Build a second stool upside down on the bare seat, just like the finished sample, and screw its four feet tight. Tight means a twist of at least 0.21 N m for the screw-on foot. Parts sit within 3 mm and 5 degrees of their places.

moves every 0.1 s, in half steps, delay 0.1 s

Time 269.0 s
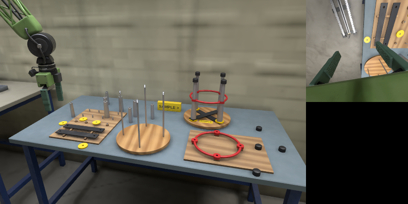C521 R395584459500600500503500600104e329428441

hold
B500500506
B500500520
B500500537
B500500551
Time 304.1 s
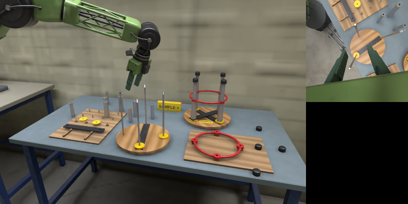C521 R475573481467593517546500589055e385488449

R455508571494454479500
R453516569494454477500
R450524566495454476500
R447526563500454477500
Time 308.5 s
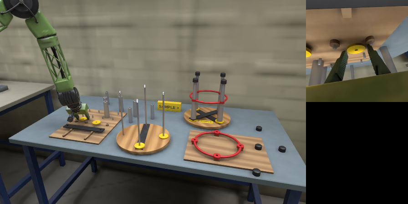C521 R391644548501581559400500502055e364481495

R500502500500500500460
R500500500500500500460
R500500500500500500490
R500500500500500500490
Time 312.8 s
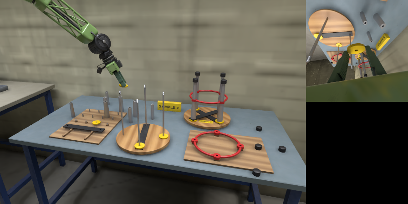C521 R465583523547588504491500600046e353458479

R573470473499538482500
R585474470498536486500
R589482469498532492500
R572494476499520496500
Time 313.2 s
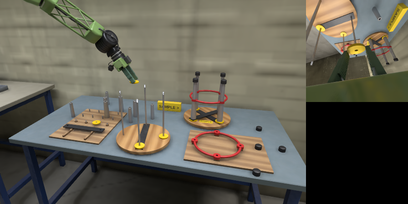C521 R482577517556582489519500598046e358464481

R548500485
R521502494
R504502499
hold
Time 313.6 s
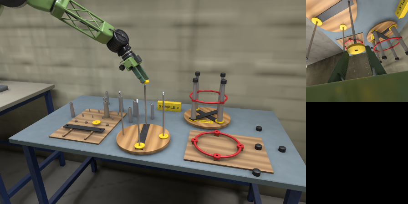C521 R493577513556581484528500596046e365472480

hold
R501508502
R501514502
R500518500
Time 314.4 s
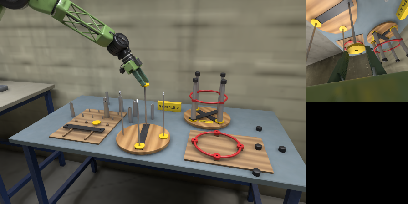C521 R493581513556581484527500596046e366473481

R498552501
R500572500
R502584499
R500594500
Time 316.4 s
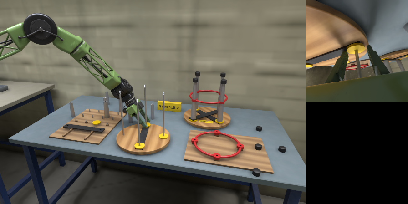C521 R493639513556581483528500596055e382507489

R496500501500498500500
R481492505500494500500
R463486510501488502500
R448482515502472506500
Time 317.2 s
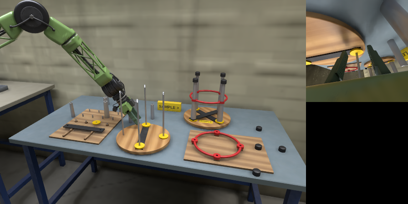C521 R480636517554584499502500600055e378495486

R477496506501480510500
R479500506499482511500
R482502501498484509500
R480500503498486509500
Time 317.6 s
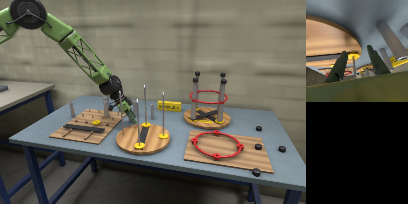C521 R474635519546588508484500599055e377491483

R480498503498484509500
R479498506499482511500
R476500505497480511500
R473500506495476512500
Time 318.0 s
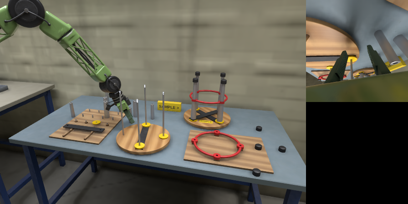C521 R470635520538592512472500596055e376489482

R469498507496474514500
R461496509496466514500
R453496509494460514500
R449496510493456510500
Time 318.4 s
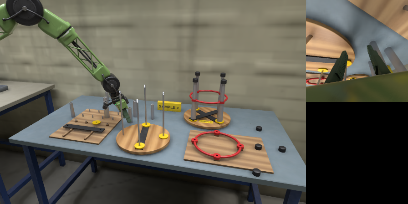C521 R463635521528595515454500589055e375488481

R449498510495452505500
R451496510499454502500
R457494510504460499500
R463496510507466496500
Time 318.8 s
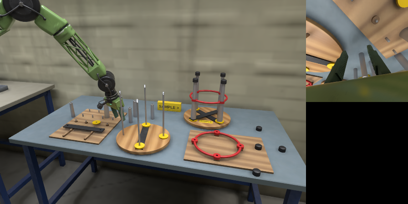C521 R452634523518597519426500568055e373484481

R471498508507470494500
R473498508509472495500
R474496509511474495500
R474496509511474495500
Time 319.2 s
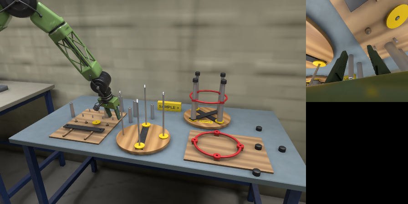C521 R444633525515594530411500546055e371480479

R472498510513474496500
R472496510515474496500
R470496511515472496500
R462496513517466495500
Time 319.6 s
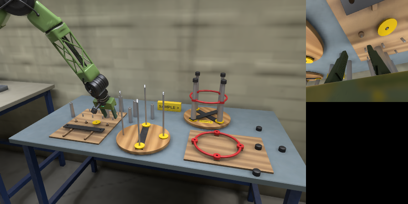C521 R437632527512590542404500527055e372479476

R452496514520458497500
R444494514520452498500
R433496515517450501500
R433498513511458503500
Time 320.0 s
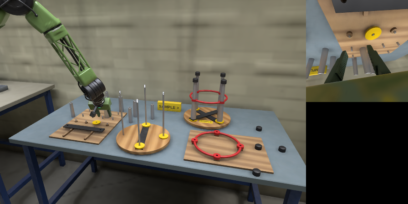C521 R426631530498583556400500495055e373479474

R439498511505472503500
R456498506501486502500
R480500502
R496500499500498500500
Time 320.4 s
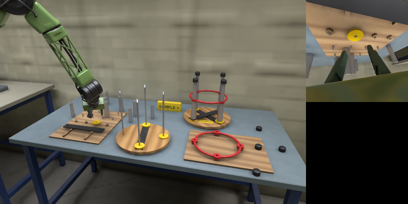C521 R415631532487581557403500478055e372478475

hold
R500500500
R500510500
R501528502
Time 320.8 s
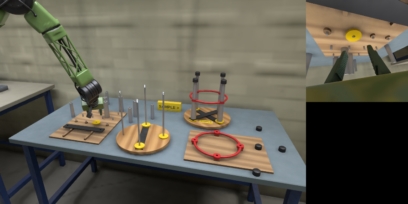C521 R415631532487581557403500477055e372479475

R502540501
R502542499
R500536500
R500526500
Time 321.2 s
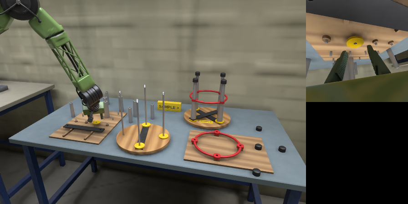C521 R415638532486581557403500477055e375484477

R500514500
hold
hold
R500500500500500500460
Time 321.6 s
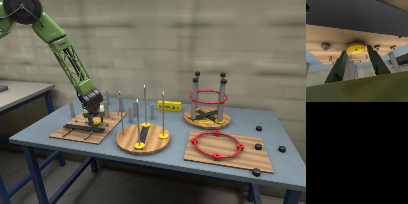C521 R415642532486581557403500477055e377487477

R500500500500500500460
R500500500500500500460
R500500500500500500490
R500500500500500500490
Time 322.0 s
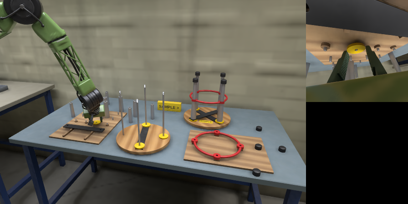C521 R415642532486581557403500477047e377487477

R500500500500500500490
hold
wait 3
R500482500
R500460500
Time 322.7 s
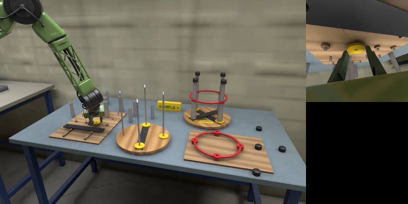C521 R415641532486581557403500477047e376486477

R503432495
R510414491500504500500
R526402480500510500500
R539400470501516502500
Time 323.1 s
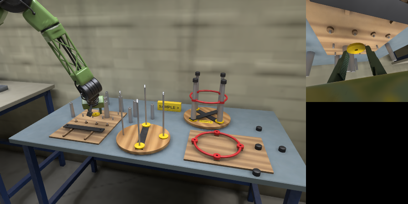C521 R418623530489581558402500481047e369473472

R549404461501522502500
R554408456500524500500
R557412453500524500500
R561416450500524500500
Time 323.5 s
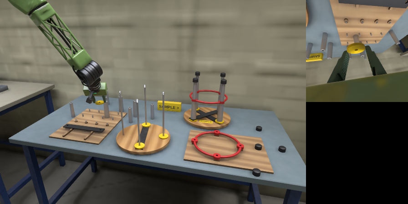C521 R428604522497581559400499496047e364463464

R566420446500522500500
R568422446499522498500
R571430443499524498500
R573436440500524500500
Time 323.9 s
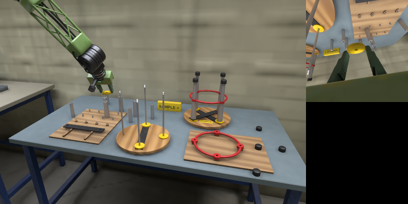C521 R445584508509581558401500516047e358453451

R574448438500520500500
R569464441500516500500
R554482454502510499500
R535498469
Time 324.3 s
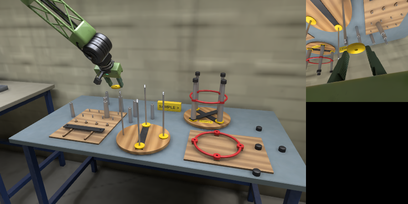C521 R458576497515581557404499527047e359452445

R517504487499502498500
R505502496
hold
hold
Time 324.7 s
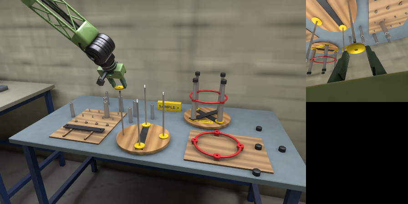C521 R462576494517581556404500529047e361454443

R500506500
R502514499
R502518499
R500518500
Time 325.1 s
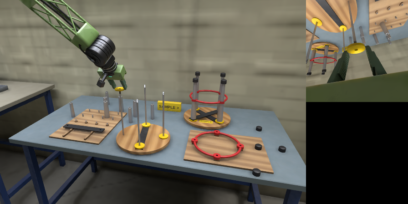C521 R462579494517581556404500529047e363455443

R500518500
R500524500
R500540500498500501500
R500558500
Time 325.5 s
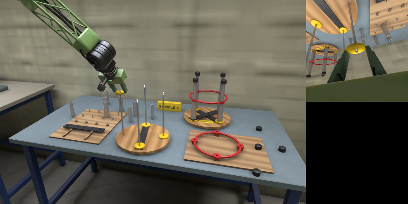C521 R462584494517581556404500529047e364457443

R500578500
R500588500
R500594500
R500594500
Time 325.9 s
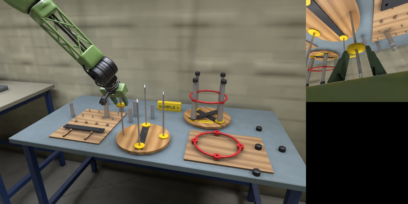C521 R462604494516581556404500529047e373468445

R500592500
R500594500
R500594500
R500590500
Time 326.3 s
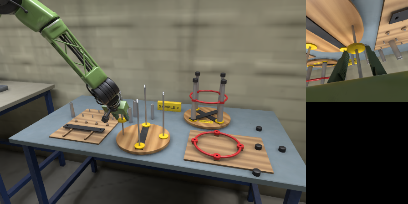C521 R462625494516581556404500528047e382482447

R500578500
R500562500
R500542500
R500526500
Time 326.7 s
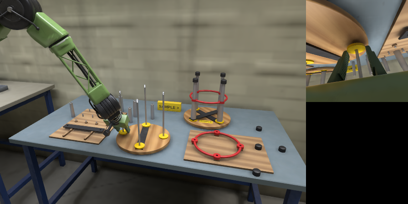C521 R462638494517581556404500529047e387490447

hold
R500504500
hold
hold
R500500500500500500515
